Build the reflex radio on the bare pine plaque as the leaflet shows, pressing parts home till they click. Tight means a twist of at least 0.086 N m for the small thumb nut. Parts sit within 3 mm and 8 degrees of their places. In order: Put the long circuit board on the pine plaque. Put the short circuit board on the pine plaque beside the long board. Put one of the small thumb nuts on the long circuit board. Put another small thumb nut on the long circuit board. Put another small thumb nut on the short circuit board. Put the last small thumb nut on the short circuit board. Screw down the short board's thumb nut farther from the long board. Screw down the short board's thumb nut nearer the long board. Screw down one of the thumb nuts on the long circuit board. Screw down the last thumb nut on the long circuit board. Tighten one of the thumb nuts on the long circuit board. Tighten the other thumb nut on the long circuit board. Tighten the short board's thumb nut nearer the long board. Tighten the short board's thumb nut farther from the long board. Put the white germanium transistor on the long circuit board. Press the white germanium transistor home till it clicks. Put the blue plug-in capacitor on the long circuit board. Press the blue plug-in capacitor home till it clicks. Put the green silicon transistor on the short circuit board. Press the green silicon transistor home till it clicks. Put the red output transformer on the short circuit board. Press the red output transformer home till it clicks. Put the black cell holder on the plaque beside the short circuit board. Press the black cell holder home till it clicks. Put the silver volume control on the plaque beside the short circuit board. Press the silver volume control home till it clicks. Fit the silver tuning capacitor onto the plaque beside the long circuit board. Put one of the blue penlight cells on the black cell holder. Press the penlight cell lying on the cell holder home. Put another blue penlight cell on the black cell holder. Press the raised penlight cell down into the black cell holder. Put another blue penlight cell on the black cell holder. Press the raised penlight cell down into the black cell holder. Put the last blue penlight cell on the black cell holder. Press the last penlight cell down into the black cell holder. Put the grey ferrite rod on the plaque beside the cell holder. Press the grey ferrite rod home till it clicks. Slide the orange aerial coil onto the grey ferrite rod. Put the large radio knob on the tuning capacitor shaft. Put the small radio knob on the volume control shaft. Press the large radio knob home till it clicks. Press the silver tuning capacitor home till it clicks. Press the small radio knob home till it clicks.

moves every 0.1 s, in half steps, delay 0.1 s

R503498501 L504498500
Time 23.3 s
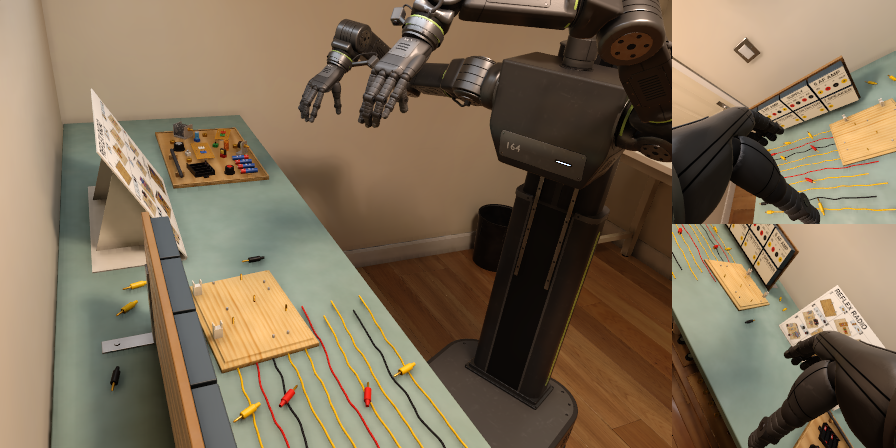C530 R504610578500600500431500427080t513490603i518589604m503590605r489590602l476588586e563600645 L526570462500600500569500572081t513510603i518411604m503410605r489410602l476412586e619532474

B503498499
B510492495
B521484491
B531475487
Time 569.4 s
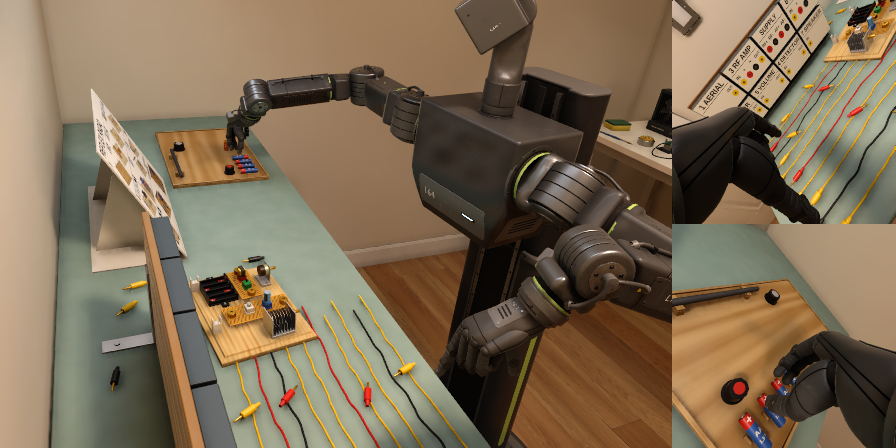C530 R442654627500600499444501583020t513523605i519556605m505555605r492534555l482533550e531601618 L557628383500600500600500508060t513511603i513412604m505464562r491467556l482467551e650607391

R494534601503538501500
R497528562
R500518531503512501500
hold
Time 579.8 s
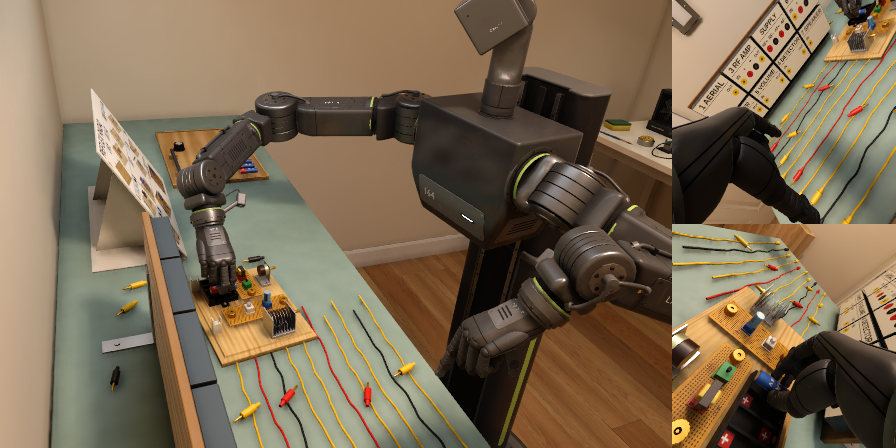C530 R460661466498600497545499411009t513528604i520550605m506550604r491536547l482535543e477605553 L557628382500600500600500508060t513511603i513412604m505464562r491467556l482467551e650608391

hold
R500492500501502502500
R498490501501504502500
R498494501
R499502503501502502500e499492498
R501506502
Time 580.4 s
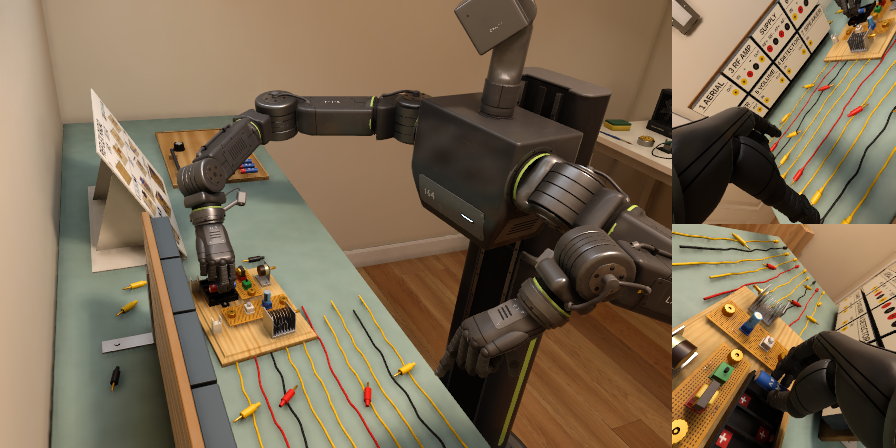C530 R459660465497600498544499410009t513528604i520550605m506550604r491536547l482535543e477604553 L557628382500600500600500508060t513511603i513412604m505464562r491467556l482467551e650608391

R501504502
hold
hold
hold
hold
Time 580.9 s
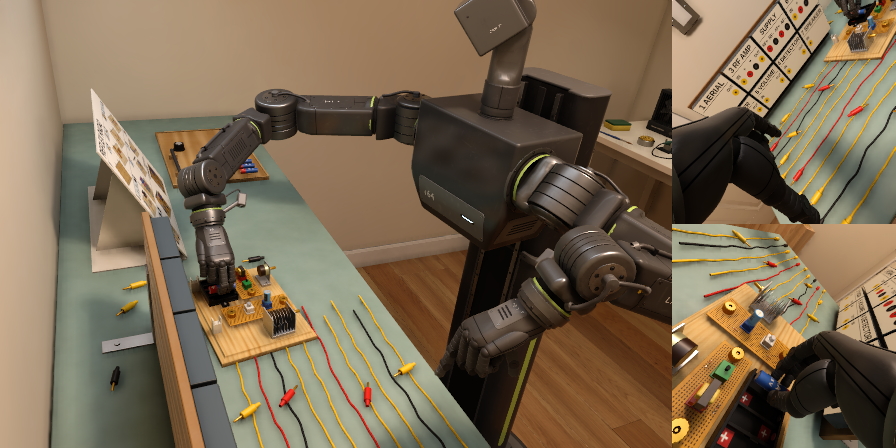C530 R459661466497600498544500410009t513528604i520550605m506550604r491536547l482535543e477604553 L557628382500600500600500508060t513511603i513412604m505464562r491467556l482467551e650608391

R500500500498502501500
R500502500
R500506500
R501508502
R501510502
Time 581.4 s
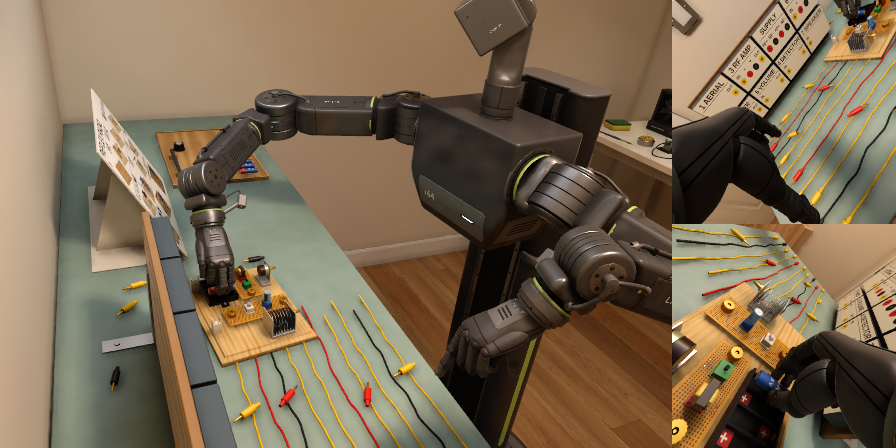C530 R459661465496600498543500410009t513528604i520550605m506550604r491536547l482535543e477604553 L557628382500600500600500508060t513511603i513412604m505464562r491467556l482467551e650608391

R501508502
R502508504
R504506503
hold
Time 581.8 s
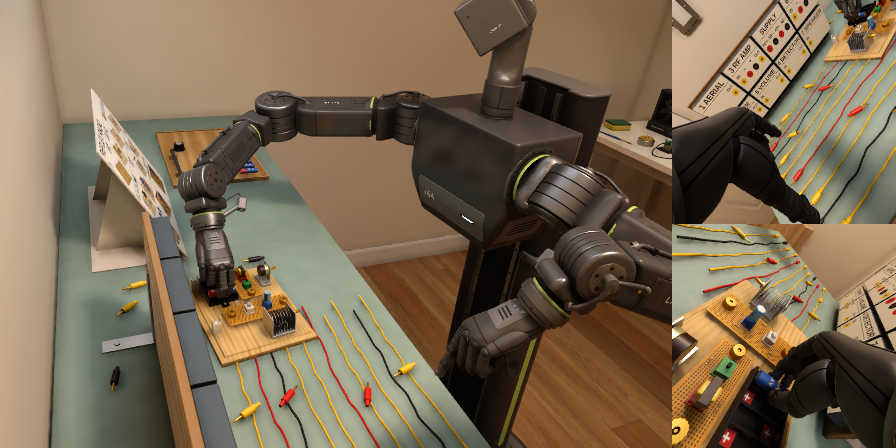C530 R459663465496600498543499410009t513528604i520550605m506550604r491536547l482535543e477605553 L557628382500600500600500508060t513511603i513412604m505464562r491467556l482467551e650608391

hold
R501500502
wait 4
Rt500508498i499497499m499497499
Rt500502500i500499500m500499500
Rt500499500i500501500m500501500
Rt500499500i500502500m500501500
Rm500501500
hold
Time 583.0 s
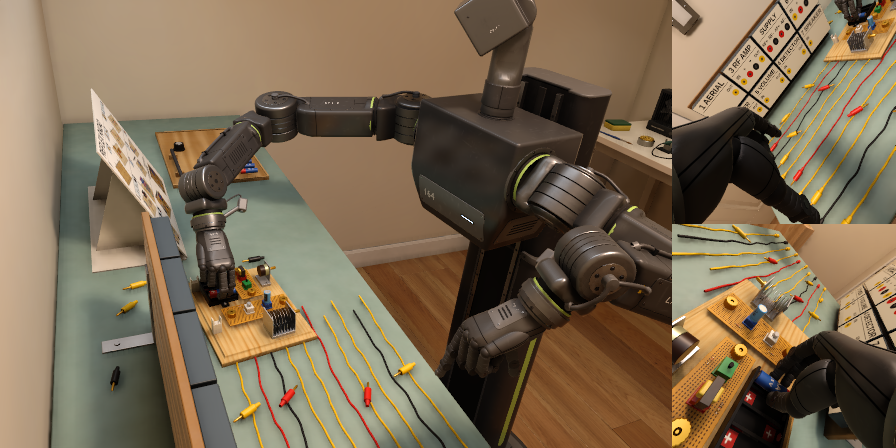C530 R459663465496600498543500410013t513526605i520552605m505552605r491536547l482535543e477605553 L557628382500600500600500508060t513511603i513412604m505464562r491467556l482467551e650608391

R501496502
R501486502
R498478501500498500500
R489478496503494496500
R480484492505488493500t500499500r500498502l500499503
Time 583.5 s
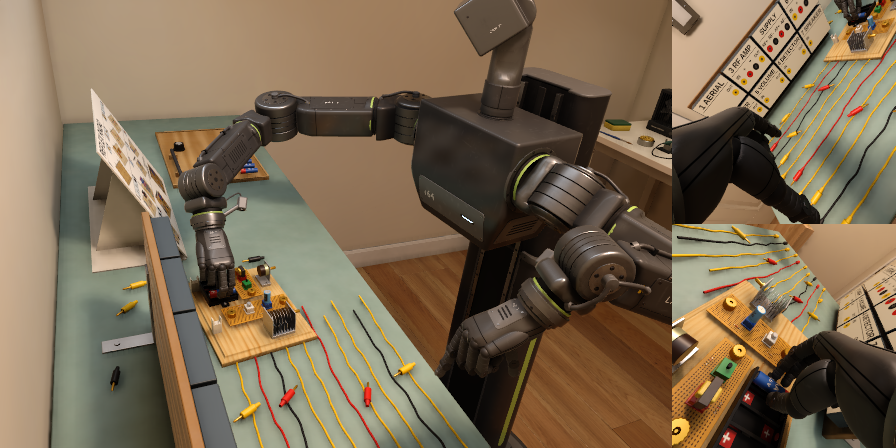C530 R459661465496600498543500410013t513526605i520552605m505552605r491536547l482535543e477604552 L557628382500600500600500508060t513511603i513412604m505464562r491467556l482467551e650608391

Ri500501500m500501500r500499503
R491496495502494495500r500498506l501498505
R497498499l500500503
Rr500500502
